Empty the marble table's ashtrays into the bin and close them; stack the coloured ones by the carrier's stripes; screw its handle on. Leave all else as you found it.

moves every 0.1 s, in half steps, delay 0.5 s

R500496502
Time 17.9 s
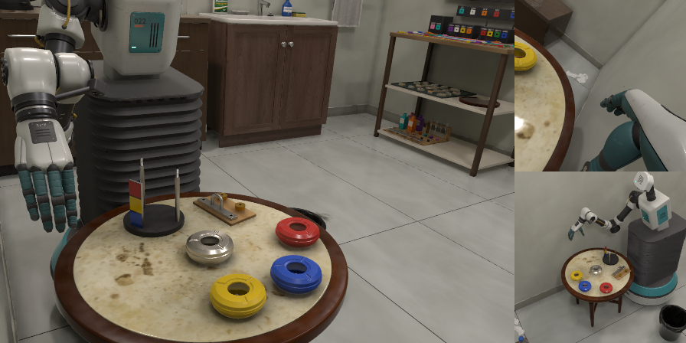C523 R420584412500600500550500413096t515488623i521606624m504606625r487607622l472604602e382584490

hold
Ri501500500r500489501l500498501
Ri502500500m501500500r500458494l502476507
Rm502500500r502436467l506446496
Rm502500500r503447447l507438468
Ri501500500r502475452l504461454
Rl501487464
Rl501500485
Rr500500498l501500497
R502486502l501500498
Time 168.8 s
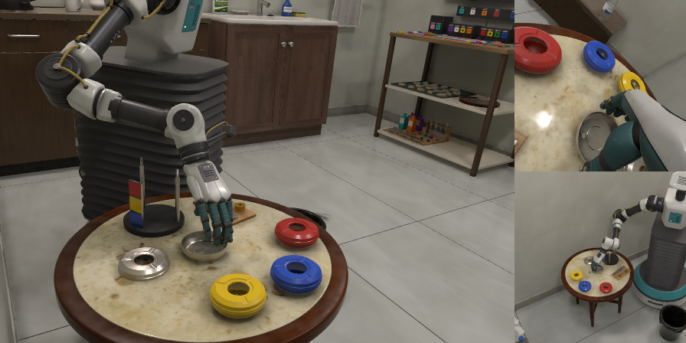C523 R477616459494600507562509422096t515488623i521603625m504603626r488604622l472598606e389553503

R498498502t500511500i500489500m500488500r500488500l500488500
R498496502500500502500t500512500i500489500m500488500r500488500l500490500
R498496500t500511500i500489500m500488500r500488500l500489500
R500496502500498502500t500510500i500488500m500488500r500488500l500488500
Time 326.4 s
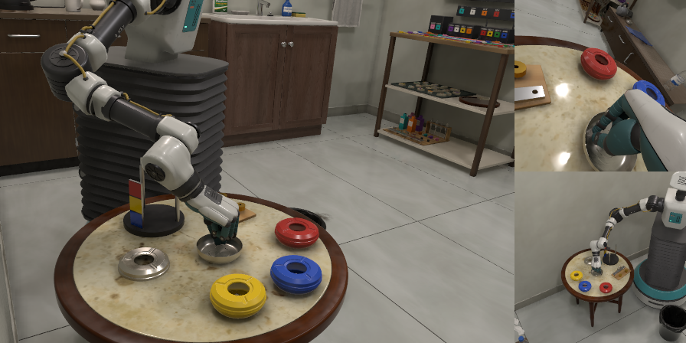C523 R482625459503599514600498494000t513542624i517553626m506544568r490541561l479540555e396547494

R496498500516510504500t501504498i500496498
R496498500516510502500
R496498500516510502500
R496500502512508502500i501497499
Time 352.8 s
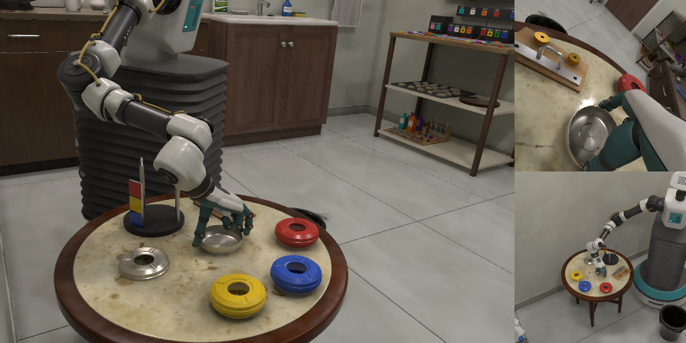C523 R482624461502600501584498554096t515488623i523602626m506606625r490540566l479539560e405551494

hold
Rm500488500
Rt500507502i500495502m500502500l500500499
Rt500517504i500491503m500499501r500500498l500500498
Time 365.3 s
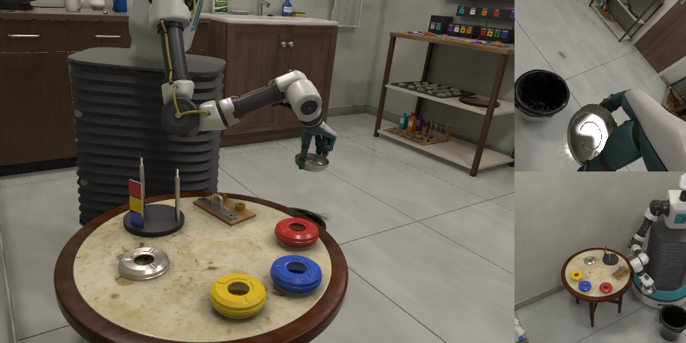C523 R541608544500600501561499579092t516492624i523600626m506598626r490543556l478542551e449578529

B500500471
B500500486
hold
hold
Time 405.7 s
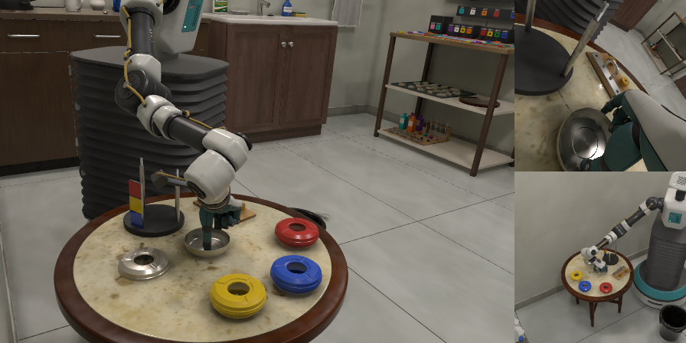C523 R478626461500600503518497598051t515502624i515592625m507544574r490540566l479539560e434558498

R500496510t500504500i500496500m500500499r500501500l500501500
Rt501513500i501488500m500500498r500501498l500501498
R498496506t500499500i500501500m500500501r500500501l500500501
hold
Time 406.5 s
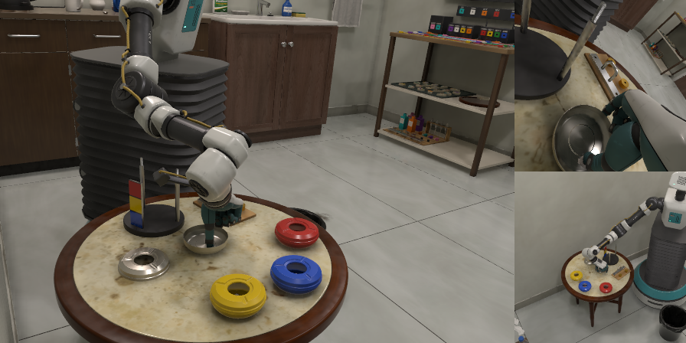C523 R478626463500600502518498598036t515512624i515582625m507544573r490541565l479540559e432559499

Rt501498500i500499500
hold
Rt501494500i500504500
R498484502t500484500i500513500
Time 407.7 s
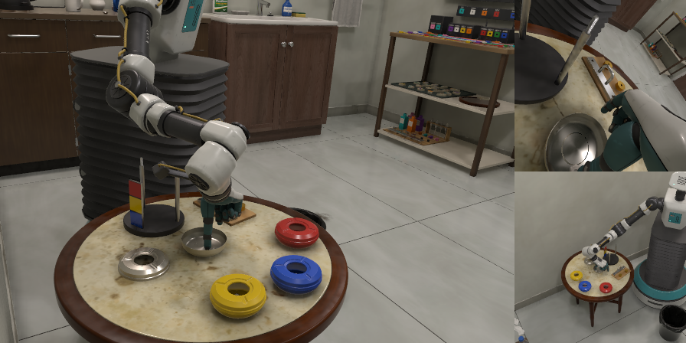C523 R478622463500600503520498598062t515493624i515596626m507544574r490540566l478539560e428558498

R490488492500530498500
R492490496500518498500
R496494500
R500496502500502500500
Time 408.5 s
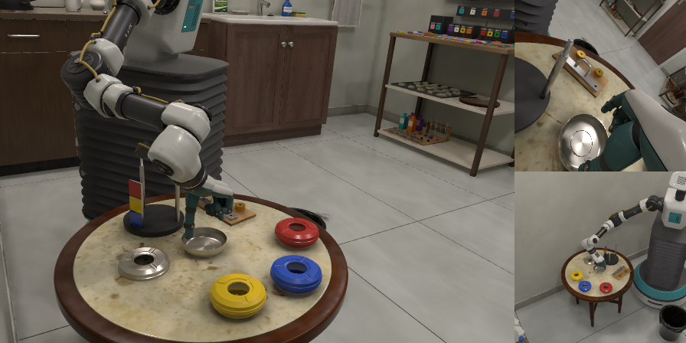C523 R474616459501600502559498580059t515496624i515597626m507544574r490540566l478539560e407549492

Rt500496500i505506500m498507528
Rt500493499i507508499m499534546
Rt500493499i507507499m500557542
Rm500548524
Rm502531504
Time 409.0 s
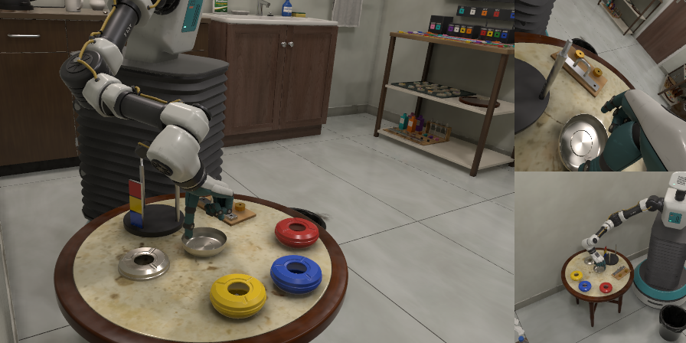C523 R474616459501600502560498580059t515496624i515597626m507544574r490540566l478539560e407549492

Rm501514500
hold
Rm501505500
hold
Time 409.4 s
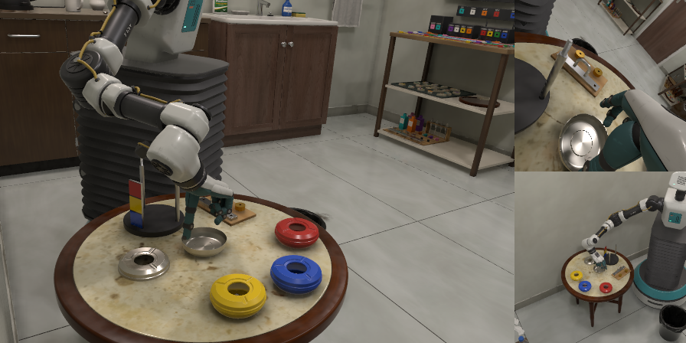C523 R474616459501600502560498580090t515489623i523605625m505584625r490540566l478539560e407549492

R498502500
R496516496
R494524494498500500500
R496526496
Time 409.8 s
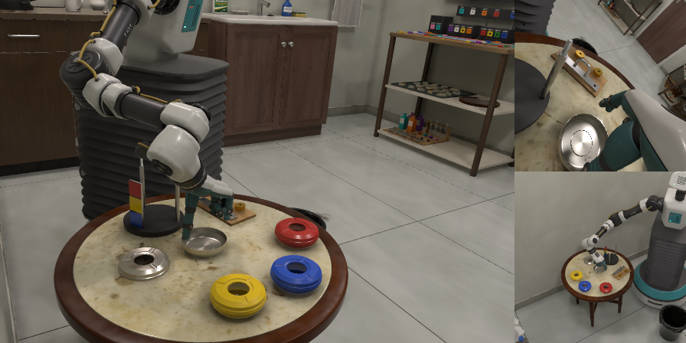C523 R474616459501600502560498580096t515488623i524604625m506605626r490540566l478539560e407549492

R496524498
R498520502
R500512504
hold
R498498502
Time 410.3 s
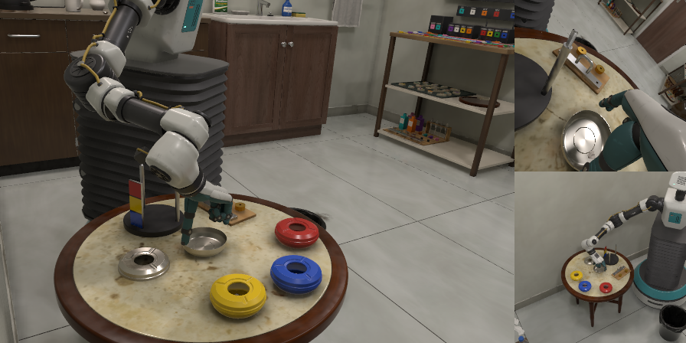C523 R473619458501600502560498580096t515488623i524604625m507607625r490540566l478539560e409551493

hold
hold
hold
hold
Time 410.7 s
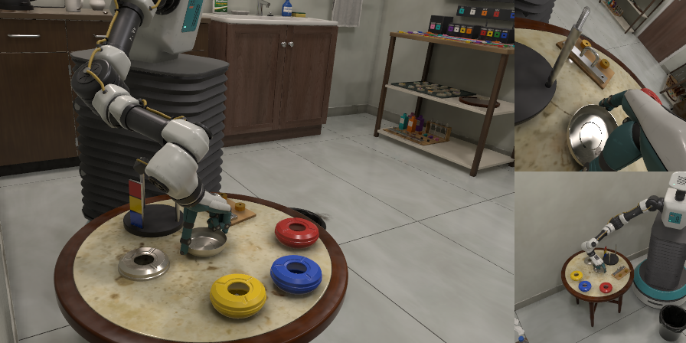C523 R473624458501600501560498580096t515488623i524604625m507607625r490540566l478539560e412554494

Rt500509501i500493501m500493500
Ri500488500m500488500
Rt500505501i500494501m500488500
Rt500508502i500501500m499500500
Rt500517503i499500501m500498501r500500498l501500498
Rt500526503i499494502m500494501r500500497l501500497
Rt500524502i499487503m500489500
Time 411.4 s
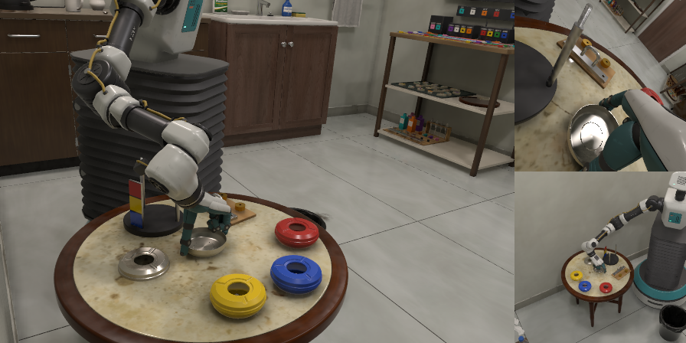C523 R473625458501600501560498580096t515489623i524603625m507605625r490540566l478539560e412554494

Ri499485503m500487500r500500497l501500497
R500490502r500500497
R500474500l501500498
R498458500496504500500t501523502r500500497l500500498
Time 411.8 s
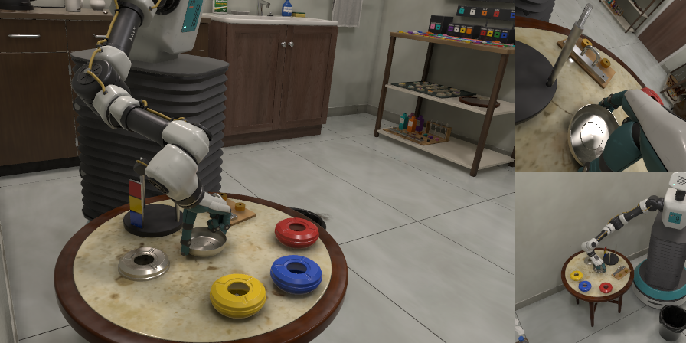C523 R473625458501600501560498580093t515494624i524603625m506601625r490540566l479539560e412554494

R498456500486512500500
R500460502476518498500r500500497l500500498
R502466502472522498500
R502472502470522498500
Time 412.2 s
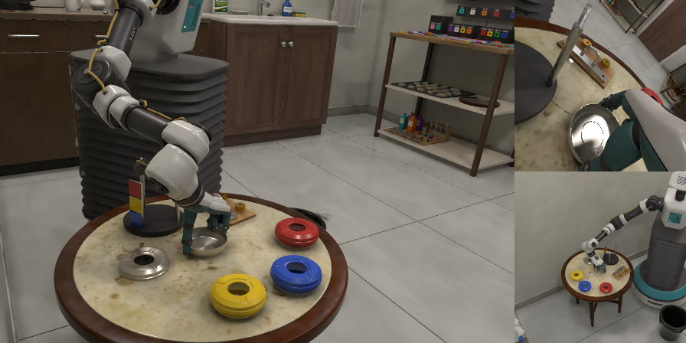C523 R473624458501600501560498580091t515495624i524602625m506600625r490540562l479539556e412554494

R504478502470522498500r499501498l500501499
R504480504468522498500
R504482504468520500500
R506484506468518502500r500502499l500501499
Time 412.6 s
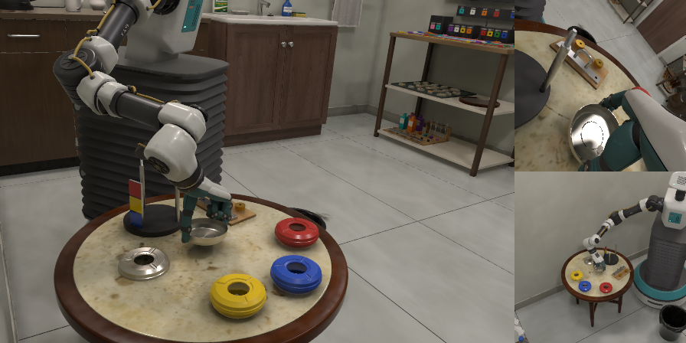C523 R473617457501600492566505575091t515495624i524602625m506600625r491540559l479539554e402546491

R506486506468518502500
R506488504468518504500
R506490502466518506500
R508490500464518506500
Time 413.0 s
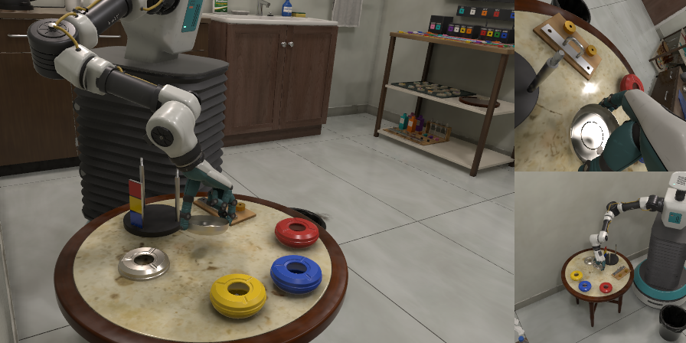C523 R474613456498595470577520561091t515495624i524602625m506600625r490540557l479540552e392531488

R506490500464516506500
R506492502466516508500
R506492502468516508500
R506494502474512506500
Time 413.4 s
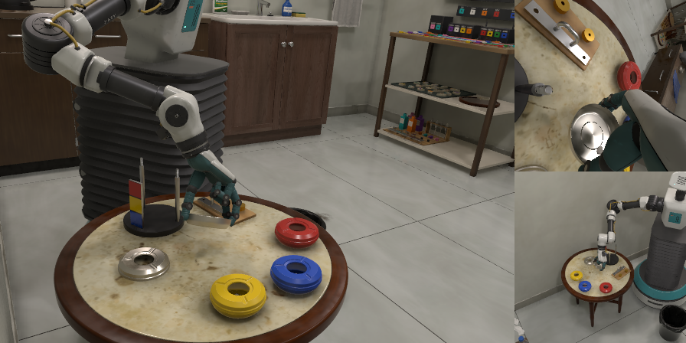C523 R475610456491586450583534545091t515495624i524602625m506600625r490542556l478541551e388534490

R502494502484506504500
hold
R498496500
hold
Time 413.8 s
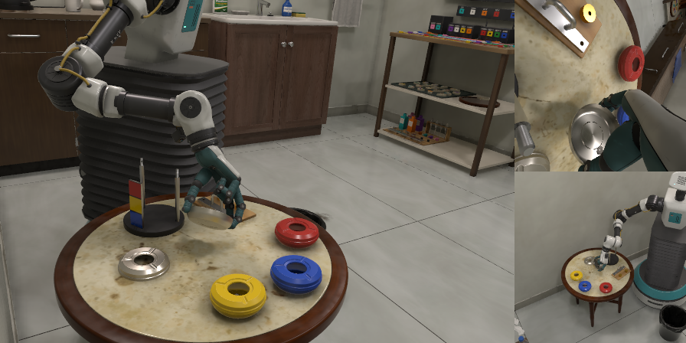C523 R476608455481572433585546524091t515495624i524602625m506600625r490542556l478541551e391558505

hold
R500496502502502498500
R500498498512506494500
R498502496522510488500
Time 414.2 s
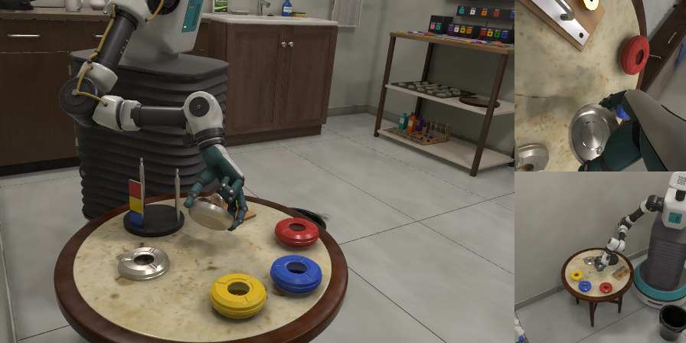C523 R477608455474562426585551514091t515495624i524602625m506600625r490542556l478541551e396568514

R496504492528512484500
R496504492532514484500t502522502i498487503r500501499l500501500
R498502492534514482500
R498504492534514482500
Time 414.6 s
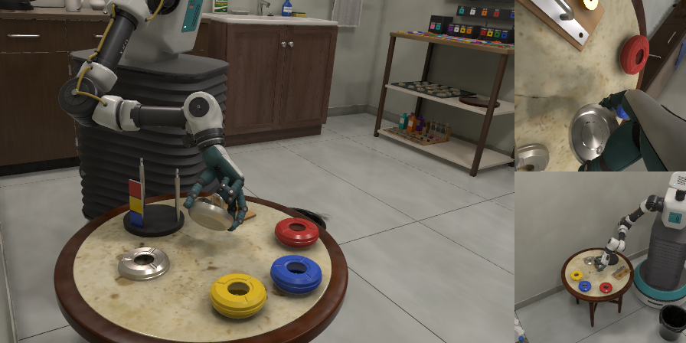C523 R477608455474564427586550514091t515495624i524602625m506600625r490542556l478541551e396568514

R496504492534514482500
R496506492534514482500
R496508490532514482500
R496512492532516480500t499522502i499486503
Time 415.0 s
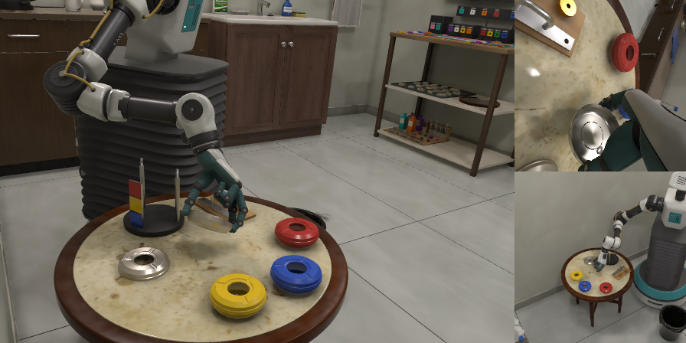C523 R476610454476580445591538515091t515495624i524602625m506600625r490543556l478542551e392557504

R494518492530516478500
R492522492528518478500
R492528492526518480500
R494530494524516482500
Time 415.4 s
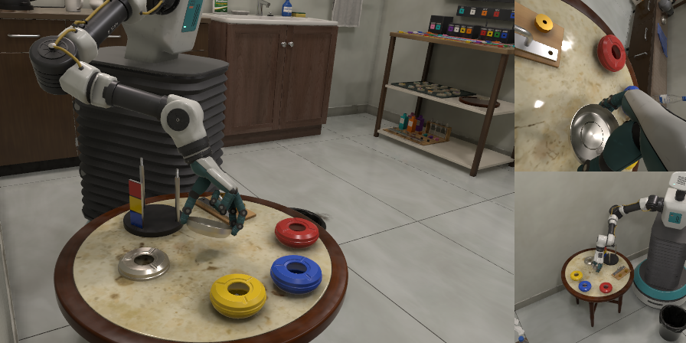C523 R476613453483593468597522512091t516495624i523602625m506600625r490543556l478542551e390543494

R496530498516510488500
R498524502506506494500
R500512504
R500500504500500500500
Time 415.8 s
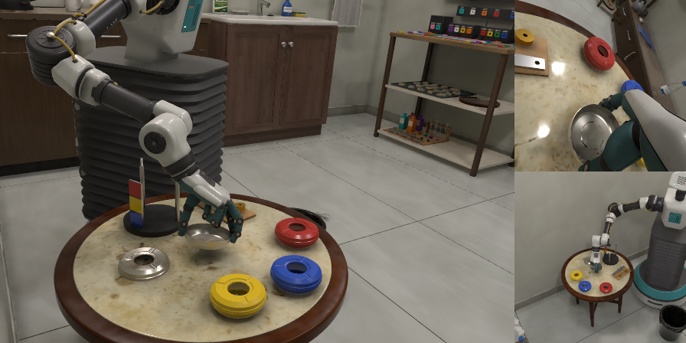C523 R475617451493599487600507505091t515495624i524602626m506600625r490543556l478542551e389538491

hold
hold
hold
Rt500511502i499493502m501494501
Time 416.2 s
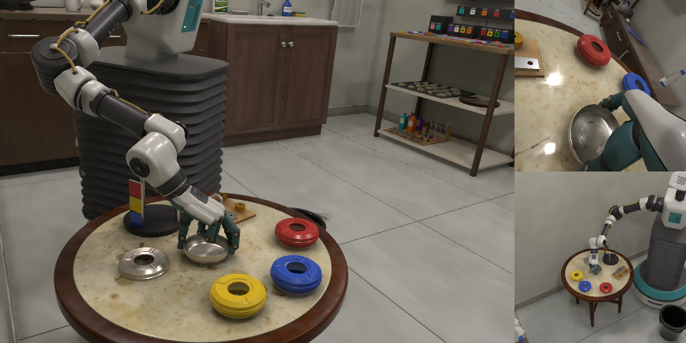C523 R475624451502600500600498497091t515495624i524602626m506600625r490543556l478542551e391543494

Rt500501500i500499500m500499500
Rt500498500i500502499m500502500
Rt500497500m500505500
Rt500498500m500506500
Ri500503499
hold
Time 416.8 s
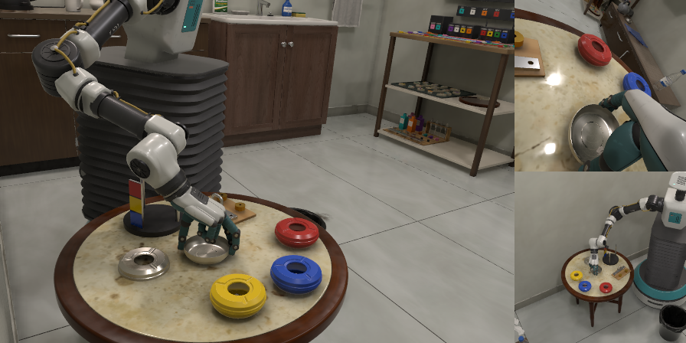C523 R475624451502600500600498497092t515494624i524602626m506600625r490543556l478542551e391544494

Ri500504499
Rt501501500i500504499
hold
R498494502i501500500
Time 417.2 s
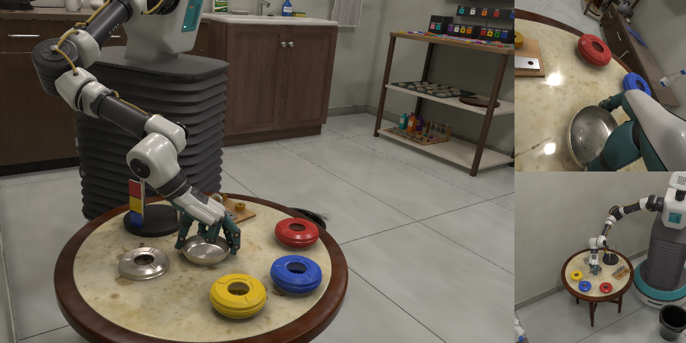C523 R475624451502600500600498497096t514488623i524602626m506604626r490543556l478542551e391544494

R498492502t500498500i501500500r500499502l500499501
R500482502500498500500i500501500r500497503l501498505
R500468502500494500500r500498506l500499503
R500464502500486500500r500499504l501499506
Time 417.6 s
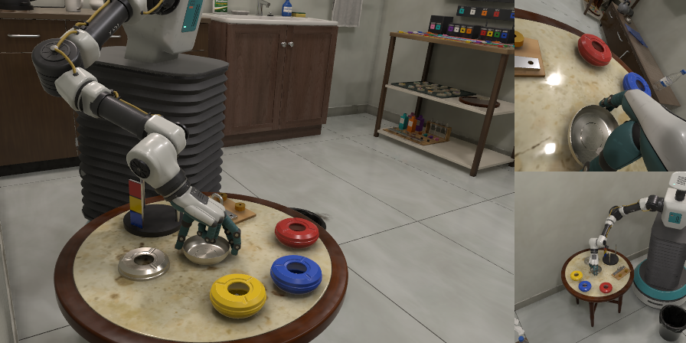C523 R475624451502600500600498497096t514489623i524605625m506606626r490543556l478542551e391544494

R498474502500474500500r500500503l501499504
R498484502500464500500r500500502
R500488502500460500500r500500502l500500502
R500490502500460500500r500500502l500500501
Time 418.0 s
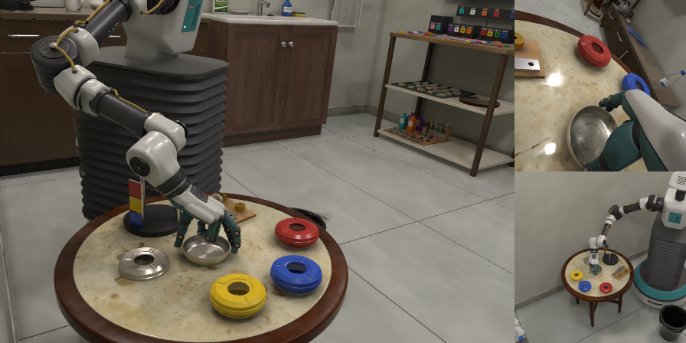C523 R475623451502600500600498498096t515488623i524605625m506606626r490541558l478540554e391543494

R500490502500460500500r500500502l500500501
R498490502500460500500r500500502
R498490504500460500500r500500502
R498490502500462500500
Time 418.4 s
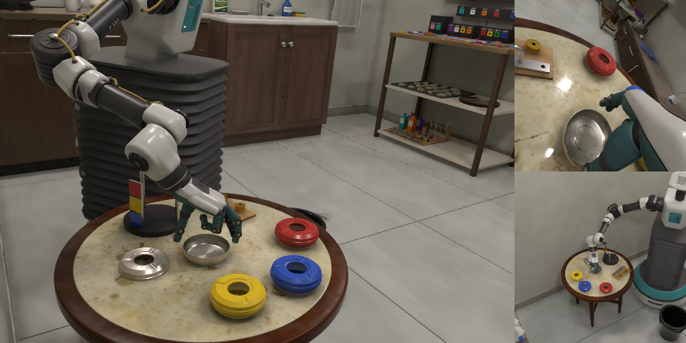C523 R475618451502600500598498518096t515488623i524606624m506606626r490540562l479539558e393538490

R500490502500462500500
R500490502500464500500
R498490502500466500500
R498492502500474500500
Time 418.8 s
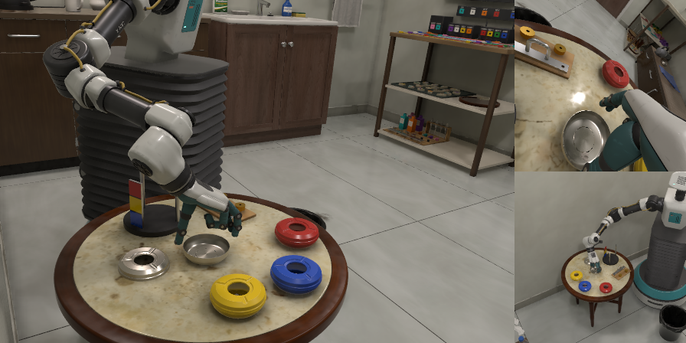C523 R475617451502600501591498541096t515488623i524606624m506606626r490540565l479539559e399543491

hold
hold
hold
hold
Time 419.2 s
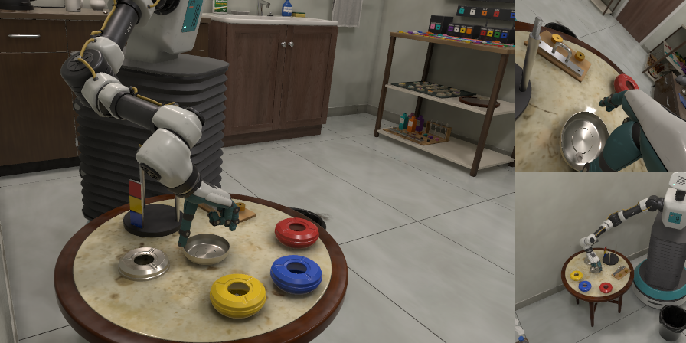C523 R475616451502600501574498567096t515488623i524606624m506606626r490540566l479539559e408548491

hold
hold
hold
hold
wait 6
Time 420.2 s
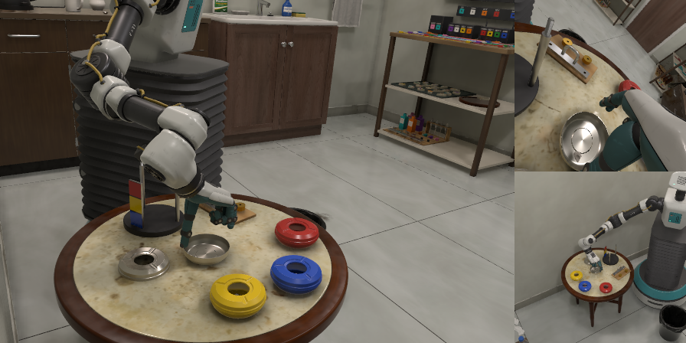C523 R475616451502600502568498573096t515488623i524606624m506606626r490540566l479539559e413549491

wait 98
R504504508498498500500t500512502i500491501m500493500
R508510512498494502500t500516502i500485501m500488500
R512514514t500514501
R510512512500494500500t500503500i500496500m500490500
Rt500502500i500498500m500495500
R500498504t500501500i500499500m500501500
Rt500508500i500496500m500500499r500500499l500500499
R498496504t500501500i500499500m500499500r499500500l501500500
Rt500505500i500496500m500494499r500500499l500500499
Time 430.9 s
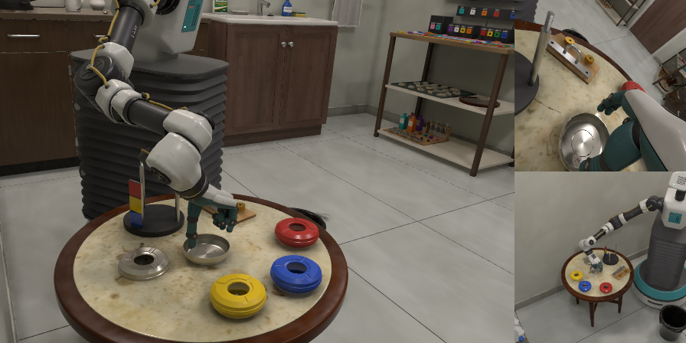C523 R477618452501600501566499575077t515502625i524592625m506596626r490540566l479539559e415552492

Rt500497499i500501500m500498500r500500501l500500501
hold
R498498502
R498512502t500498500
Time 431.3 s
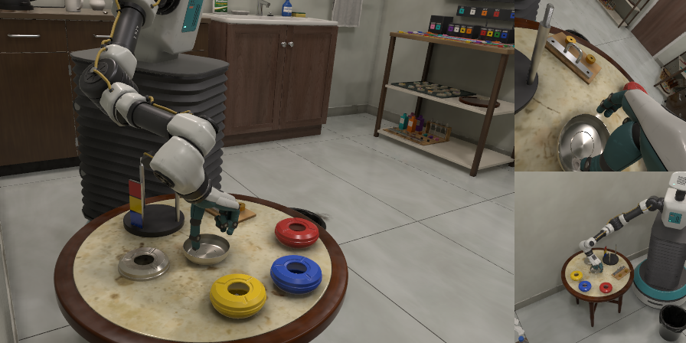C523 R478619453501600501565498576072t515504625i524590625m506593625r490540566l479539559e417553493

R500528502
R500530504
R500520502
R498508502
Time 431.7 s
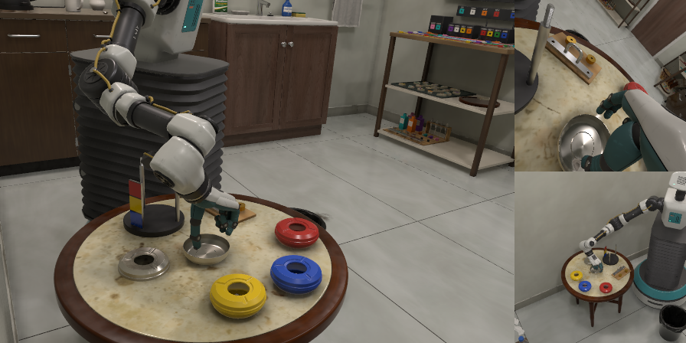C523 R478620453501600501565498576069t515505624i524589626m506589625r490540566l478539560e417553493

hold
hold
hold
R500498504t500506500i500496500m500495500
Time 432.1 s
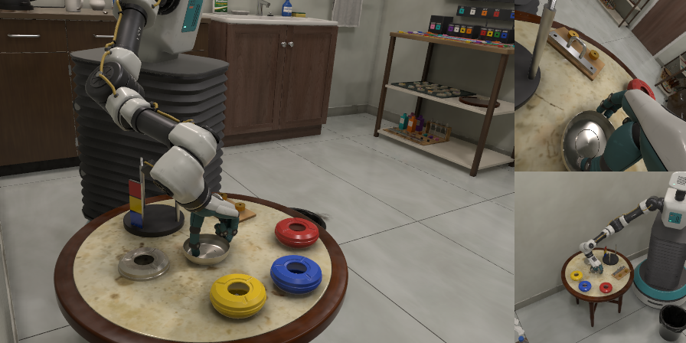C523 R478625453501600502565498576071t515503624i524590626m506590625r490540566l478539560e420555494

R502498508
R504498510i500496500m500495500
R504496510t500506500i500495500m500495500
R504496508t500506500
R504496508t500503500i500499500m500499500
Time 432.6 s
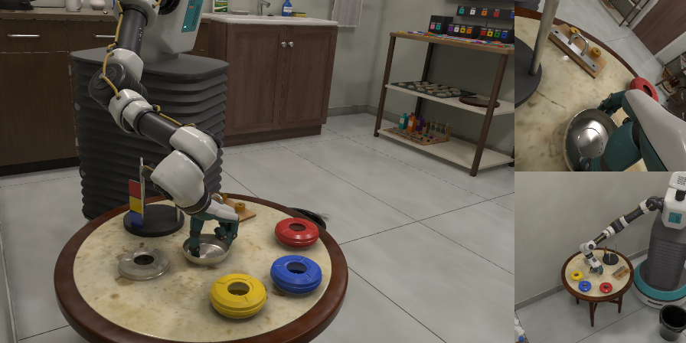C523 R477626453501600501565499576071t515503624i524590626m506590625r490540566l478539560e421555495

Rt500511500i500496500m500496500r500500499l500500499
Rt501520499i499492500m500492499r500500497l501500497
Rt501525497i499489499m500489498
Ri499489499m500489498r500500497
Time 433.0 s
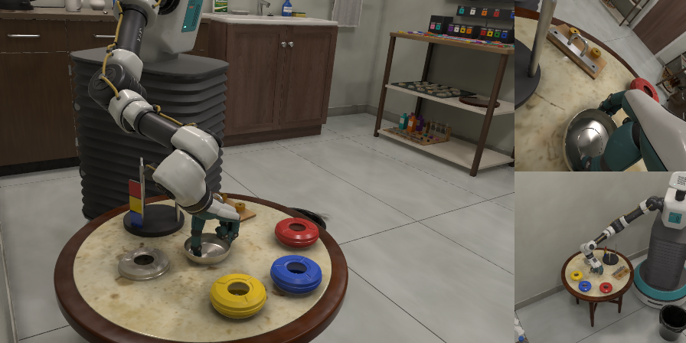C523 R478626454501600501565499576065t515506624i524586625m506585625r490540566l478539560e421556495

Rt501513498r500500497l501500497
R498500502t501503500m500493499
Rt500500501i500495500m500495500l500500498
Rt500499501i500497500m500496500
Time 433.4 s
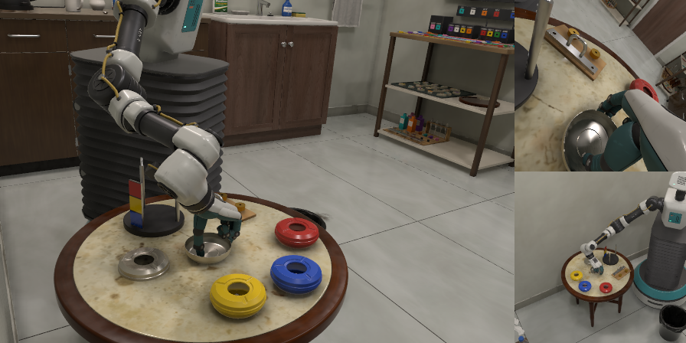C523 R479626455501600501565499576058t515509624i524583626m506582625r490540566l478539559e420556495

R500498504t500495501i501500500m501500500r500500502l500500502
R500496506t499490501i500503500m500504500r499501504l500500504
R502496506t499490501i500504500m500505500r500500504
R500496504t499490501
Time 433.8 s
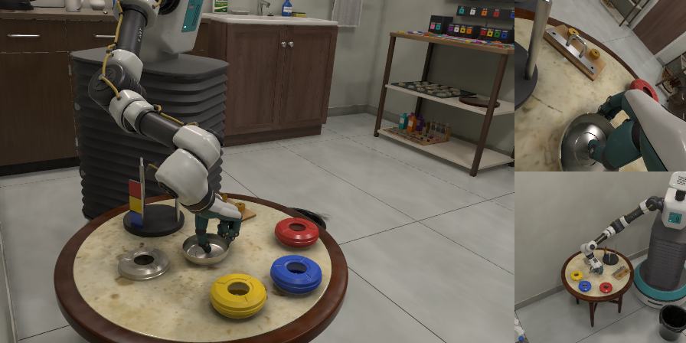C523 R479626455501600501565499576031t516528622i523574625m506574624r490540561l479539555e421556495

Rt500492501r500500502l500500502
hold
Rt500495501
hold
